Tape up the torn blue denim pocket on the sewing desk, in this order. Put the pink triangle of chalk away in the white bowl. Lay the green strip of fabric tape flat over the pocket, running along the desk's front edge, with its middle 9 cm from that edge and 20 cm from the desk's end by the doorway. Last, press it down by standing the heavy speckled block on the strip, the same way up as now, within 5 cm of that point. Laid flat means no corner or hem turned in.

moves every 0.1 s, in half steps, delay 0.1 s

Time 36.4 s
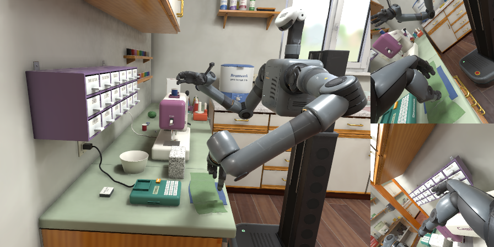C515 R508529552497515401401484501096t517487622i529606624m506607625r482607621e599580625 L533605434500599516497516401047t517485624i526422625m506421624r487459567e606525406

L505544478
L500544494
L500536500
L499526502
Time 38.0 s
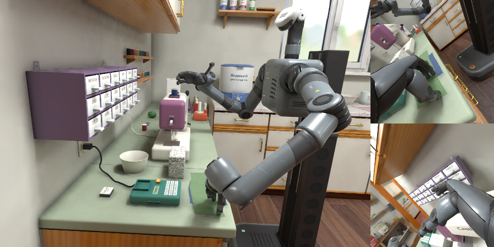C515 R508529552497515401401484501096t517487622i529606624m506607625r482607621e599580625 L531619422501599516497516401047t517484623i526422625m506421624r487459567e600537409

L500434500t500501500
L499430502t501499500
L500436500
L500444500
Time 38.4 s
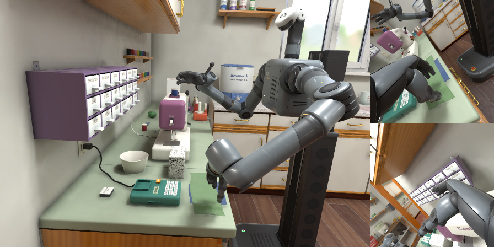C515 R508529552497515401401484501096t517487622i529606624m506607625r482607621e599580625 L531604422501599515497515401048t516486624i526422625m506421624r487459567e602529407

L500466500
hold
hold
hold
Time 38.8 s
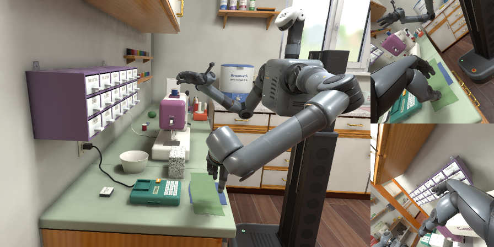C515 R508529552497515401401484501096t517487622i529606624m506607625r482607621e599580625 L531598421501599516497516401048t517485624i526422625m506421624r487459567e604524406

hold
L480510504
L457522509
L441530512
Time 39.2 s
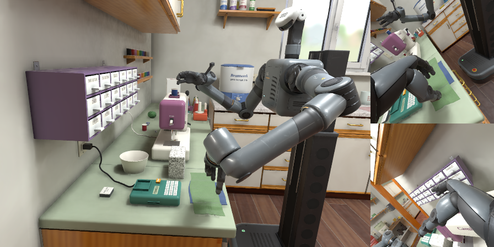C515 R508529552497515401401484501096t517487622i529606624m506607625r482607621e599580625 L526601422501599516497516401048t517485624i526422625m506421624r487459567e600529408

L437538513
L452542512
L472544508
L489544503
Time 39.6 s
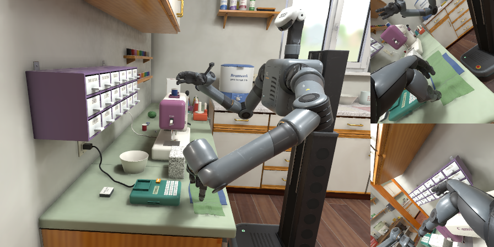C515 R508529552497515401401484501096t517487622i529606624m506607625r482607621e599580625 L516609424501599516497516401048t517485624i526422625m506421624r487459567e591537412

L497542501
L502534501
L500524500
L500518500
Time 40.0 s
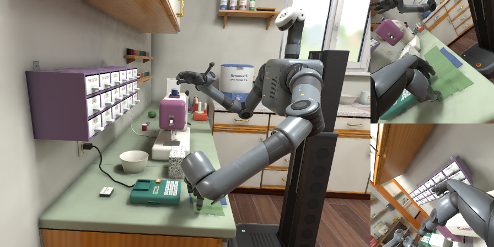C515 R508529552497515401401484501096t517487622i529606624m506607625r482607621e599580625 L515617425501599516497516401048t517485624i526422625m506421624r487459567e587543415

L500514500
L501508498
hold
hold
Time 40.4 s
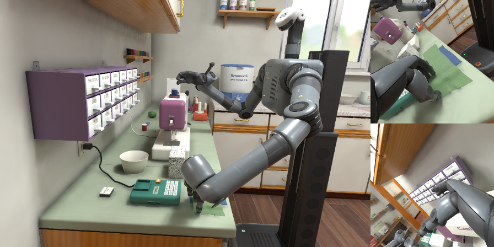C515 R508529552497515401401484501096t517487622i529606624m506607625r482607621e599580625 L515619425501599515497515401047t517484624i526422625m506421624r487459567e586544416

hold
L497502489
L496496480
L496474486
L497448495
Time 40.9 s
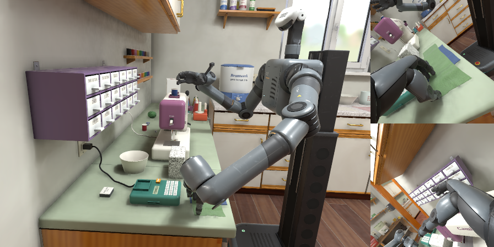C515 R508529552497515401401484501096t517487622i529606624m506607625r482607621e599580625 L515618422501599516497516401047t517485624i526422625m506421624r487459567e585544416

L500436500
L502432501
L500438500
L498446499
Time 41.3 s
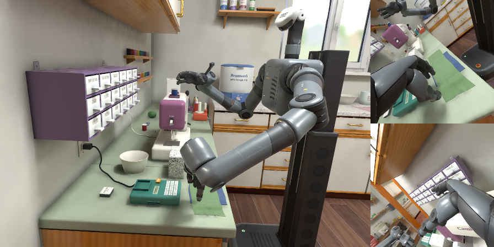C515 R508529552497515401401484501096t517487622i529606624m506607625r482607621e599580625 L515604422501599515497515401047t517485624i526422625m506421624r487459567e588538413

L500466500
hold
hold
hold
Lt500501500i500499501
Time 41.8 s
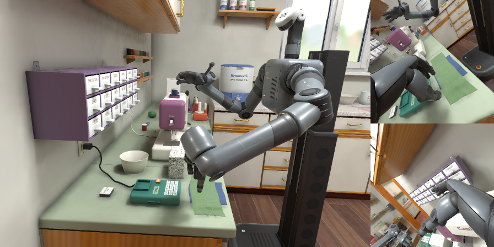C515 R508529552497515401401484501096t517487622i529606624m506607625r482607621e599580625 L515598422501599516497516401047t517485624i526422625m506421624r487459567e590534411

Lt500507500i501492501m500496501r500501505
Lt500517501i502482501m500486502r500499524
Lt500524499i502480500m500478501r499473549
Lt500521497i502481497m500478499r496446549
Lm500484498r495436528
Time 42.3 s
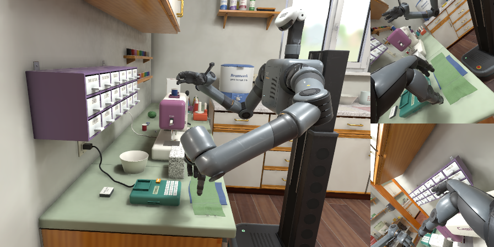C515 R508529552497515401401484501096t517487622i529606624m506607625r482607621e599580625 L515599422501599516497516401078t517501625i528405626m506408626r487458593e590534411

Lm500492499
Lr498481498
Lr499494499
hold
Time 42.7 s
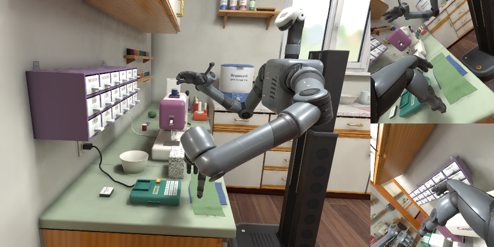C515 R508529552497515401401484501096t517487622i529606624m506607625r482607621e599580625 L515599422501599516497516401096t517512622i529394623m506393625r482396621e590534411

hold
L494494519503486497500t500498501i500502501m500503500r500502500
L487488540505472491500
L485484546506468489500
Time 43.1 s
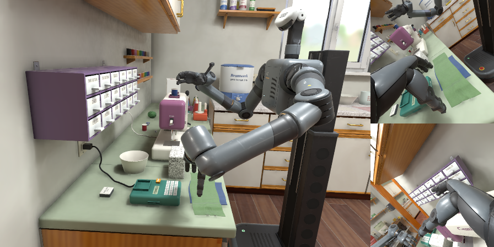C515 R508529552497515401401484501096t517487622i529606624m506607625r482607621e599580625 L514598425502599517504517402096t517512622i529395624m506394625r482395621e590534411

L485482546507468492500
L487486546507468492500
L487486546508466490500
L484486548508466490500
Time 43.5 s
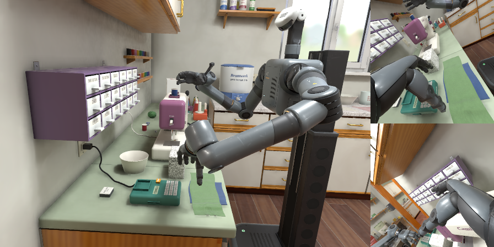C515 R508529552497515401401484501096t517487622i529606624m506607625r482607621e599580625 L511594435505597522530520407096t517511623i529396624m506396625r482396621e594532409

L484486548507468492500
L487488546505468491500
L486490548508468490500
L484490548508468490500
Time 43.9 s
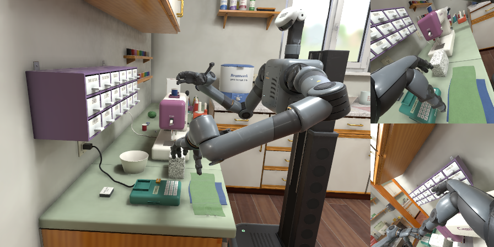C515 R508529552497515401401484501096t517487622i529606624m506607625r482607621e599580625 L507591446506596528554521418096t517511623i529396624m506396625r482396621e598529408

L484492548507466492500
L486494548507466492500
L486494548505468491500
L486494548505468491500
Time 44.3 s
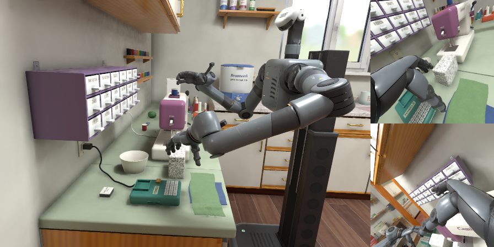C515 R508529552497515401401484501096t517487622i529606624m506607625r482607621e599580625 L504590457505594535574520436096t517511623i529396624m506396625r482396621e600526407

L484494548508468490500
L484496548508468490500
L486498548505466491500
L486498550505466491500
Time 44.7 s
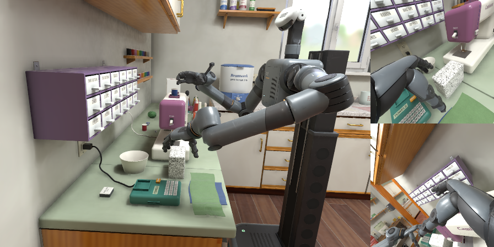C515 R508529552497515401401484501096t517487622i529606624m506607625r482607621e599580625 L501589468503592540589515457096t517511623i529396624m506396625r482396621e598523407

L486498548505468491500
L491498535504476493500
L493500521504486495500
L496500520503490497500
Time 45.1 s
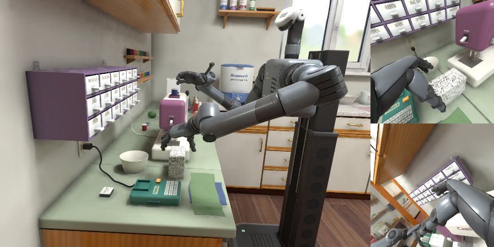C515 R508529552497515401401484501096t517487622i529606624m506607625r482607621e599580625 L498588477500590543597511477096t517511623i529396624m506396625r482396621e593519408

L496500526503492497500
L494500523503490497500
L494498513503488497500
L496498513503486497500
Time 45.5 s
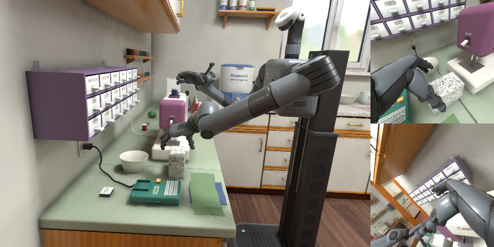C515 R508529552497515401401484501096t517487622i529606624m506607625r482607621e599580625 L497588482499589546598509485096t517511623i529396624m506396625r482396621e588513410

L497500516501486496500
L494500517501486496500
L494500513501488496500
hold
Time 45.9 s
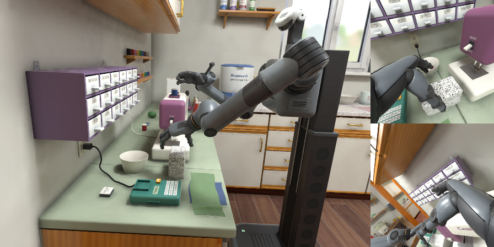C515 R508529552497515401401484501096t517487622i529606624m506607625r482607621e599580625 L495588485497588547600506495096t517511623i529396624m506396625r482396621e581501415

L500502500498498499500
L503502499
L502500501500500500500
L503508503t500499500i500503501r500502500
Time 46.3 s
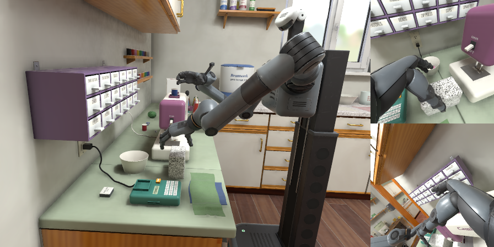C515 R508529552497515401401484501096t517487622i529606624m506607625r482607621e599580625 L495588485496588547600506497096t517511623i529396624m506396625r482396621e579498416

L512526508500498500500t500494502i500505502m500502501
L515540511500496500500t500497501i500505500m500504500r500503500e489522501
L511546512t500496501m500504500r500504500e487534500
L505548510i500501499m500504499e485540501
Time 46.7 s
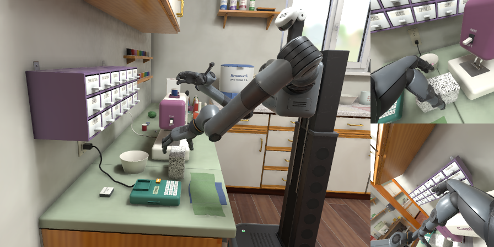C515 R508529552497515401401484501096t517487622i529606624m506607625r482607621e599580625 L498595487496588547600505499091t517507624i528402626m506398625r482398621e577501416

L501548511t500493501i500500501m500501500e485542501
L501544511t500500499i500499500m500501500e489544501
L500534506t500501499i500501500e494534500
L501522504i500499499m500501500e496522501
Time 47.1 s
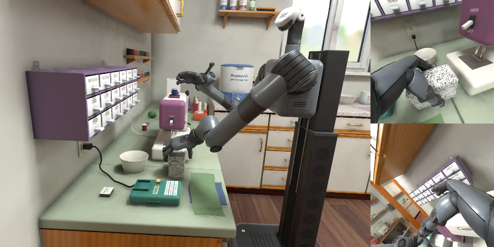C515 R508529552497515401401484501096t517487622i529606624m506607625r482607621e599580626 L497604489495588547600506499086t517503624i528400625m506400625r483401621e574510417

Li500499499e501510498
L508508502i500498498
Li500498497
Li500498497
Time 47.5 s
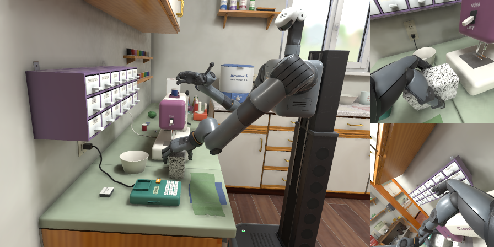C515 R508529552497515401401484501096t517487622i529606624m506607625r482607621e599580626 L497606490495588547600506499088t517505623i528399625m506401625r483401621e574513417

Li500498496
Lt500494500i500502500m500505500r500501500
Li499510502
L503504499t500494500i499514502m500505500
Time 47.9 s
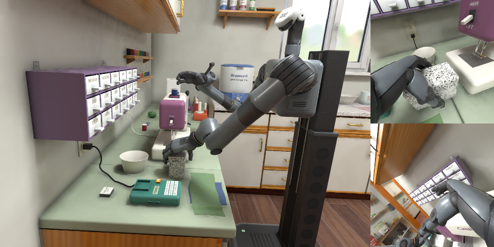C515 R508529552497515401401484501096t517487622i529606624m506607625r482607621e599580626 L497606490495588547600506499084t517502623i529399623m506404625r483400621e574513417

Lt500494500i499510501m500505500
Lt500494500i499507500m500505500r500500501
Lt500494500i500502500m500505500
Lt500494500m500505500
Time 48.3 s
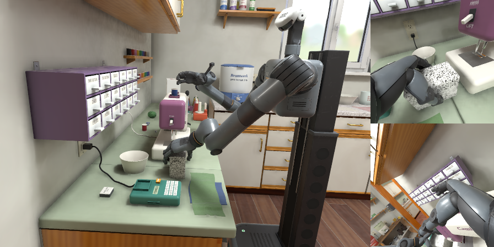C515 R508529552497515401401484501096t517487622i529606624m506607625r482607621e599580626 L497607490495588547600506499068t517495623i527411624m506410625r483400621e574513417

Lt500495500m500505500r500499500
L502500501t500495500m500501500
Li500504501m500501500
Lt500485499i499511500m500504499r500502500
Lt501474496i499517499m500508499r500504501
Lt502470495i499519499m500510499r500505501
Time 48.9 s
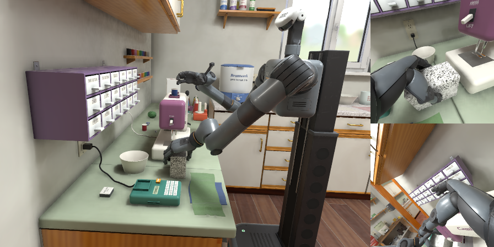C515 R508529552497515401401484501096t517487622i529606624m506607625r482607621e599580626 L498607490495588547600506499062t517490623i527412625m506412625r483399621e574513417

Lt502469495i499519499m500510499
Li498520499m500510499
Lt502469494
Lr500501500
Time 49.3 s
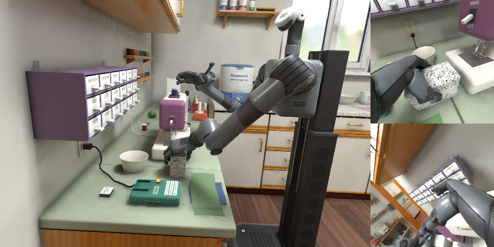C515 R508529552497515401401484501096t517487622i529606624m506607625r482607621e599580626 L498607490496588547600506499059t517489624i527413625m506413624r483403622e574513417

hold
hold
hold
Lt501483498i499512499m500506499e506504496
Lt500499500i500501500m500501500r500501500
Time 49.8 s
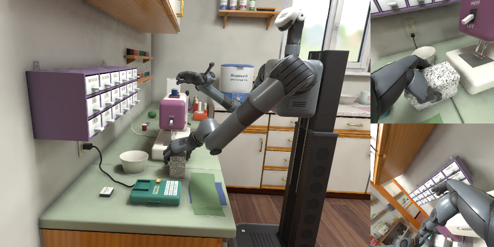C515 R508529552497515401401484501096t517487622i529606624m506607625r482607621e599580626 L497607490496588547600506499059t517488624i527412625m506413625r483403622e574513417

L504498499t500501500i500499500m500499500r500499500
Lt500502500i500499500m500499500r500498500
L504500499t500486499i499507500m500504500r500499500
Lt501474496i499514500m500508499r500501500e505508497
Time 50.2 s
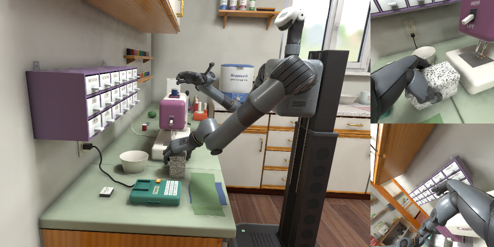C515 R508529552497515401401484501096t517487622i529606624m506607625r482607621e599580625 L497606490496588547600505499064t517490624i528410625m506410625r483401622e574513416

Lt502466493i498520499m500511499r500503500
Lm500511499r500504500
Lt502469493i498521499r500504500
Lm500512499r500504500
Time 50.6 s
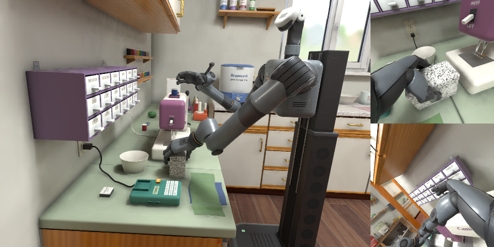C515 R508529552497515401401484501096t517487622i529606624m506607625r482607621e599580626 L497607490496588547600505499059t517486624i528410625m506411625r483403621e575514416

Lr500504500
hold
hold
Lr500504500
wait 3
Lr500503501
hold
hold
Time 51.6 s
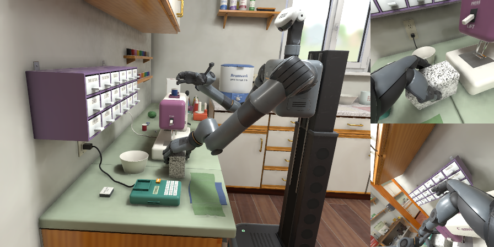C515 R508529552497515401401484501096t517487622i529606624m506607625r482607621e599580626 L497606490495588547600506499059t517486624i528410625m506411625r483409621e574514416

L506488500e508498496
L507474498e515490492
L505456497e520476490
L502440492e525466489
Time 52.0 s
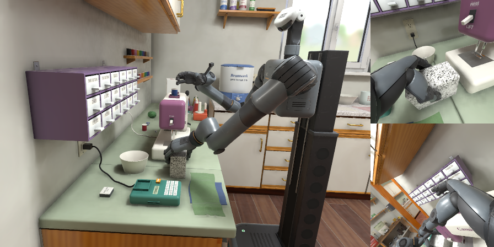C515 R507529552497515401401484500096t517487622i529606624m506607625r482607621e599580626 L498605490497588547600504499059t515487624i527412625m506411625r484410621e576513416

L511430480t505468493i499518499m500510499r500503500e538456485
L524444464
L533464445
L541482433
